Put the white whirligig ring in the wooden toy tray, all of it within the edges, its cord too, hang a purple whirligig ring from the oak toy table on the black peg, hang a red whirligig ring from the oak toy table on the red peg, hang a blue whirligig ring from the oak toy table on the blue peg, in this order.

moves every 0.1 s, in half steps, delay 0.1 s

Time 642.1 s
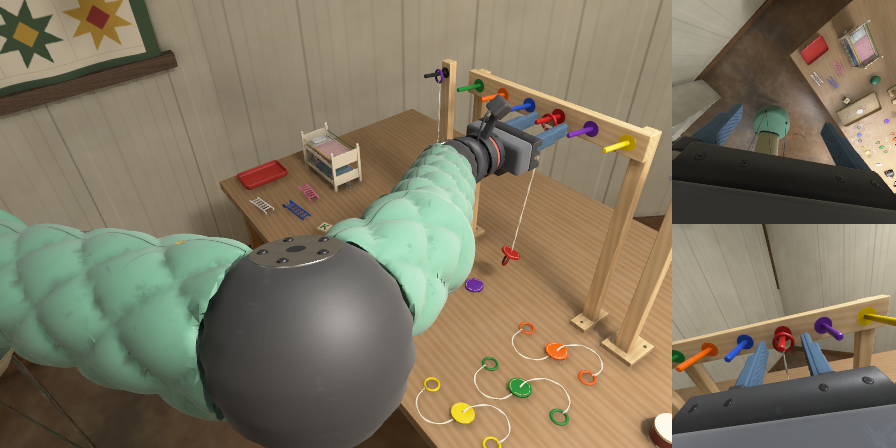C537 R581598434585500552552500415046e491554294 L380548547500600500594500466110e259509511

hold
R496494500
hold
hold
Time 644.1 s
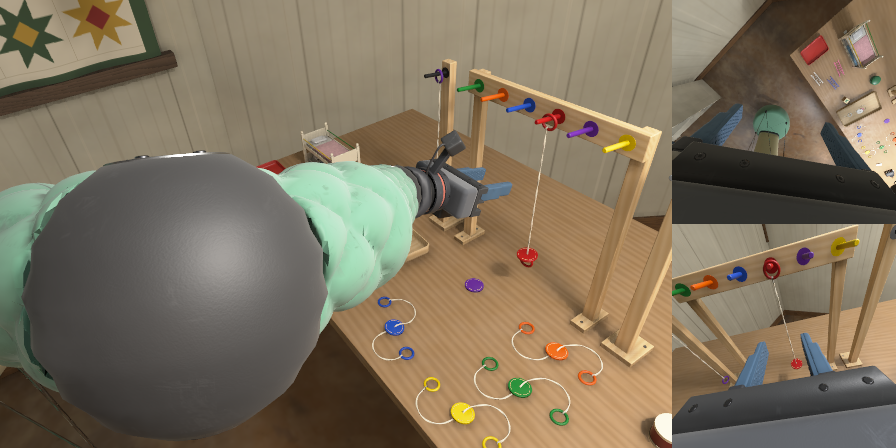C537 R555619418580536548552500414046e481533287 L381548547500600500594500466110e259509511

R456566473480498533500
R456568473480500533500
R456570473480500533500e509458554
R456570475480500533500e512456563
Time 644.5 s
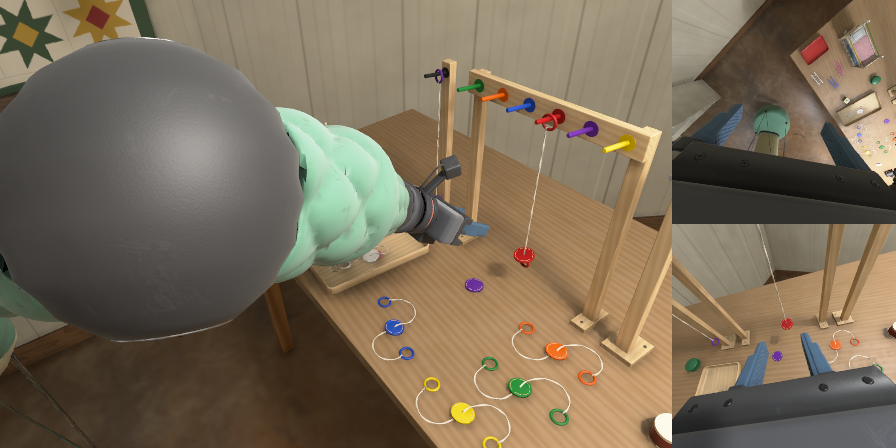C537 R546635413567561541552500415046e480523294 L380547547500600500594500466110e259509511

R456570473478500535500e513456571
R454572473478500535500e517460581
R454570475480500533500e520466587
R454568473480500533500e523484577
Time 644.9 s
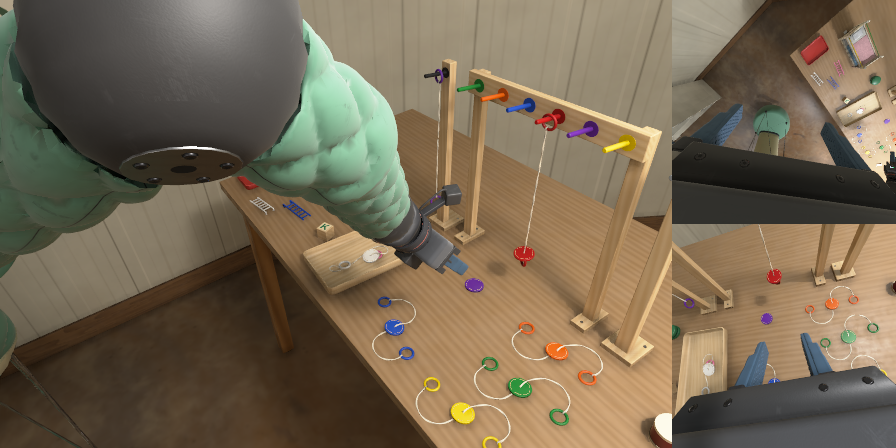C537 R538649408552579531552500414046e481516304 L380548548500600500594500466110e259509511

R454570471480500533500e528508560
R456568473480500533500e531520552
R456570473480498535500e532520562
R454572473480498535500e536532558
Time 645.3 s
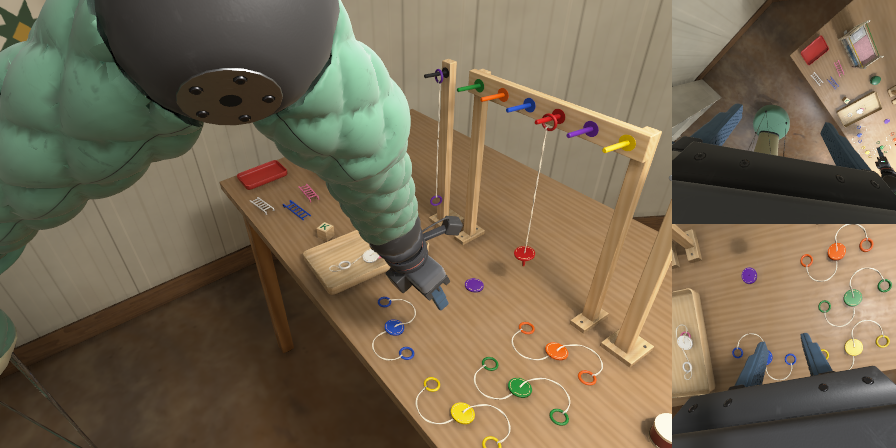C537 R529665403530594519552500415046e485514315 L380548547500600500594500466110e259509511

R456568473480500533500
R458560475482500529500
R463550478484500525500
R473534484489500519500
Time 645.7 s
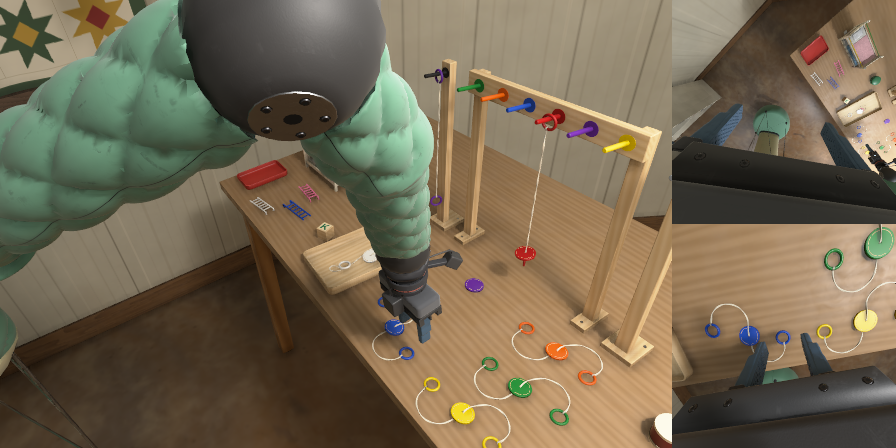C537 R519681397505600504552500415046e492524322 L380548548500600500594500466110e259509511

R483520491493500510500
R490506497496500504500
R496498498
R498496498
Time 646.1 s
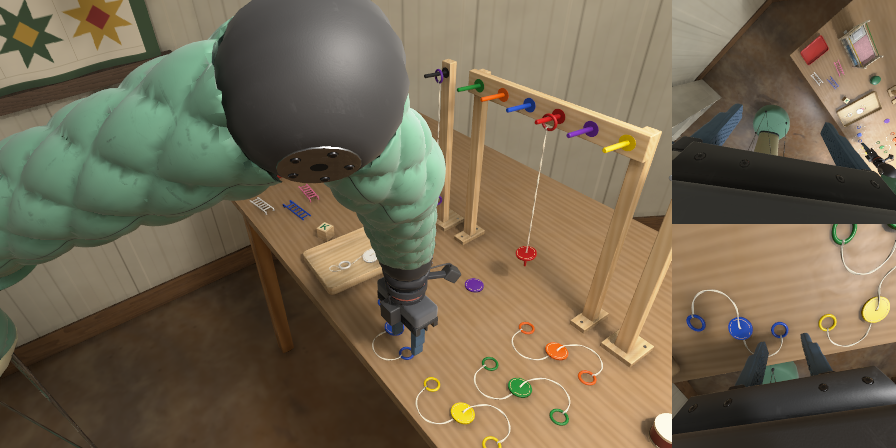C537 R517684396500600500552500415046e494528322 L380548547500600500594500466110e259509511

hold
hold
hold
R500498498
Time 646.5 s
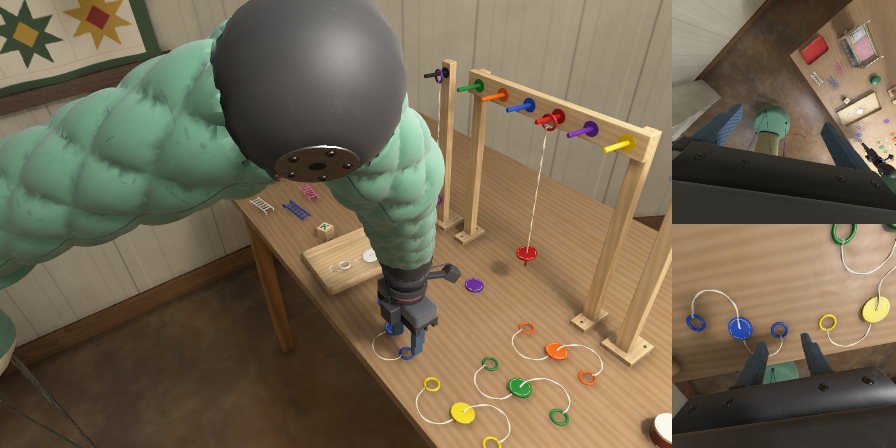C537 R518684396500600500552500415046e494528322 L380548547500600500594500466110e259509511

hold
hold
hold
hold
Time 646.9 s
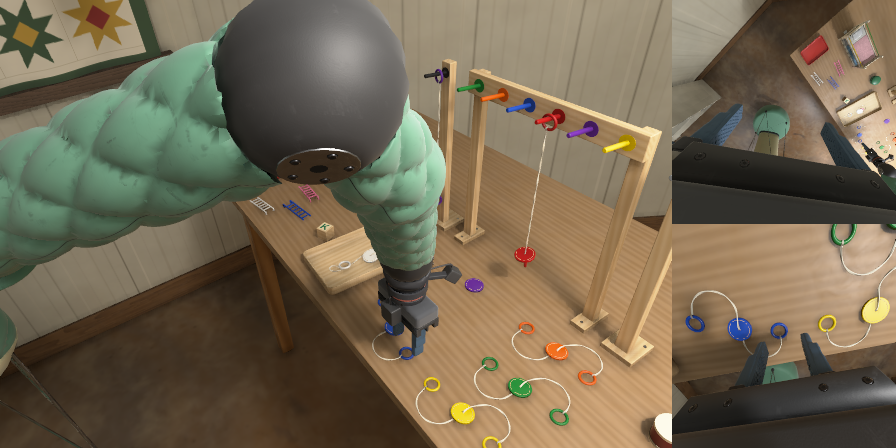C537 R518684396500600500552500415046e494528322 L380548547500600500594500466110e259509511

hold
R498504500
R496512504
R494526506
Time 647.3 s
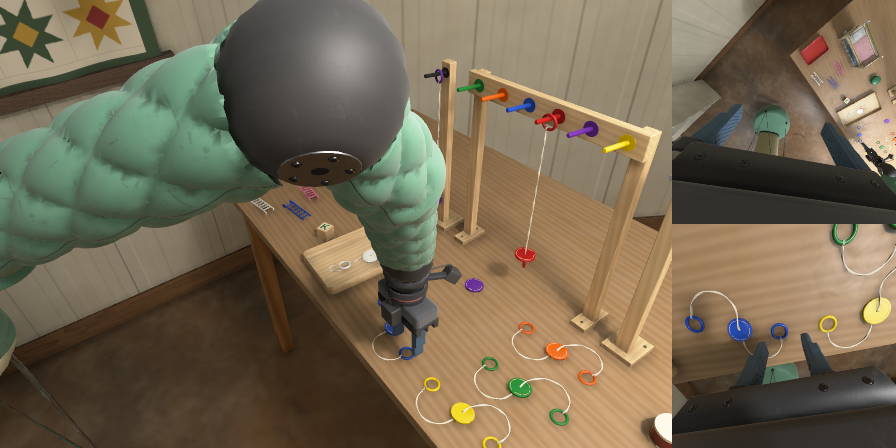C537 R518685396500600500552500415046e494529322 L380548547500600500594500466110e259509511

R494534506
R494532504
R494524502
R496518500e514538505
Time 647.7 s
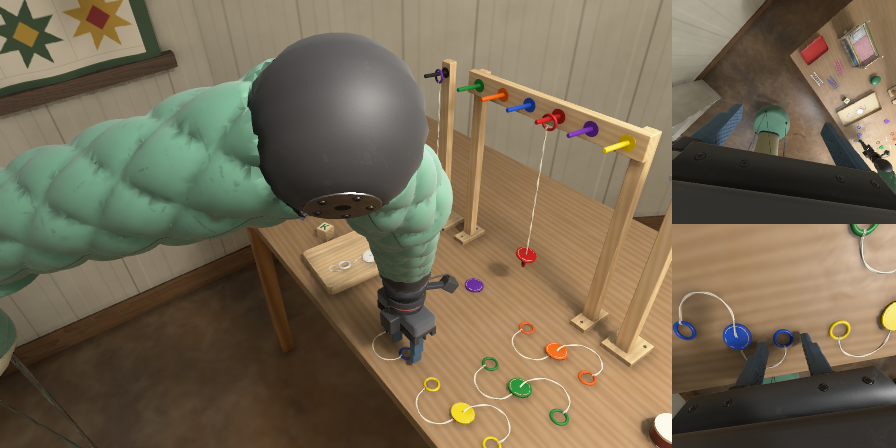C537 R517693398500600500552500415046e498537322 L380548547500600500594500466110e259509511

R498512498
hold
hold
hold
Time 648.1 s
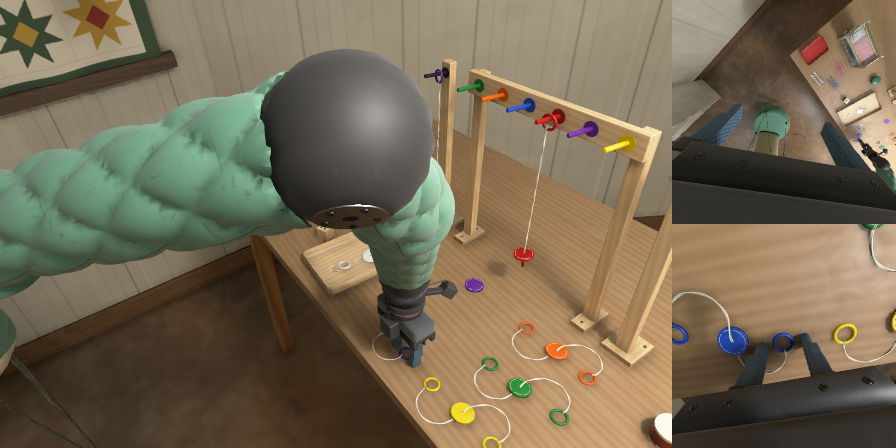C537 R517696398500600500552500415046e498539323 L380548547500600500594500466110e258509511

hold
hold
hold
R498496500500500500460
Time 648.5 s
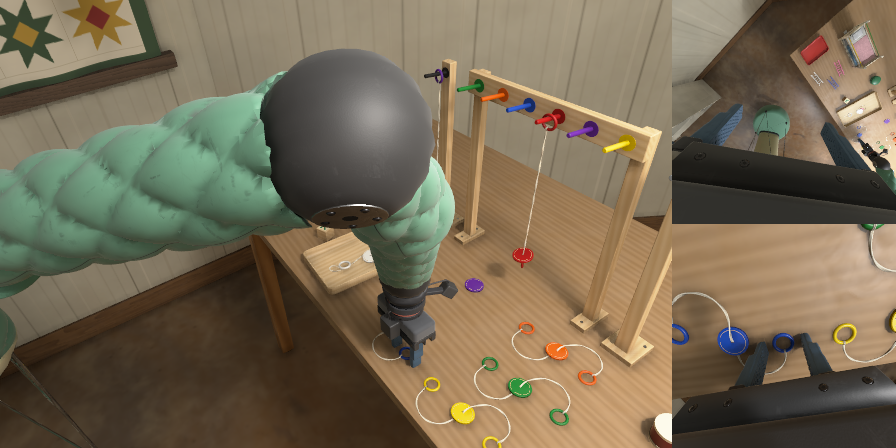C537 R517695398500600500552500415046e498539323 L380548547500600500594500466110e259509511

R498496500500500500460
R498496498500500500460
R498496498500500500490
R498496498500500500490
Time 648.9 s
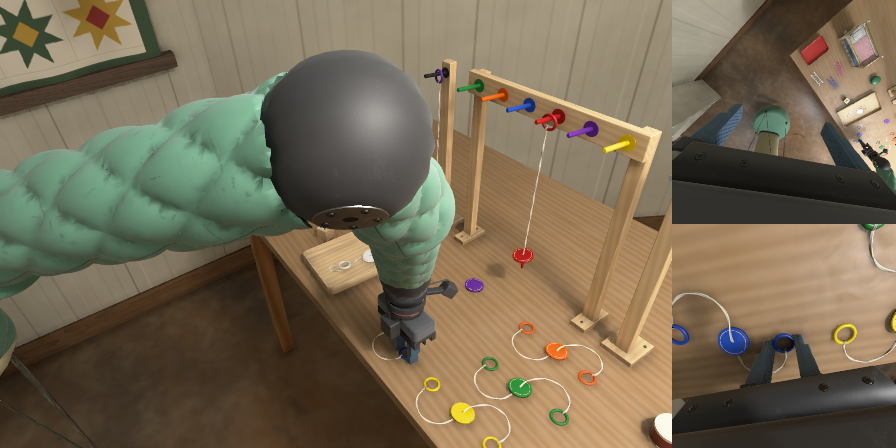C537 R517695398500600500552500415029e498539323 L380548547500600500594500466110e259509511

R496496498500500500490
hold
R498496500
hold
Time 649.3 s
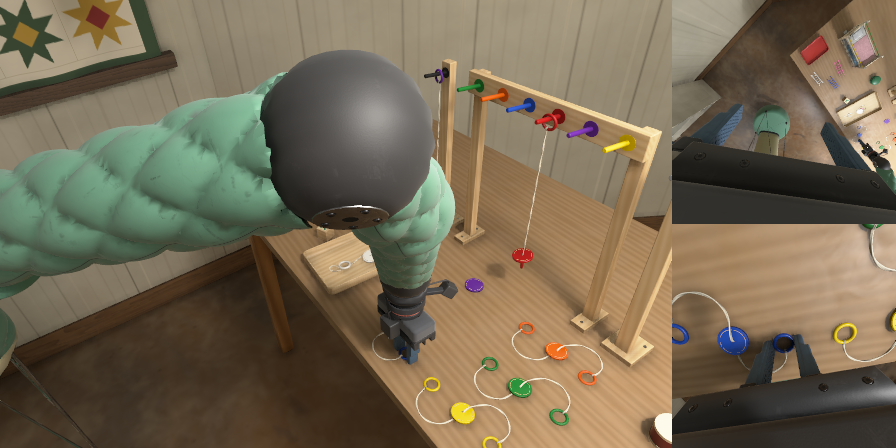C537 R517695398499600500552500415029e498539323 L380548547500600500594500466110e259509511

hold
hold
hold
hold
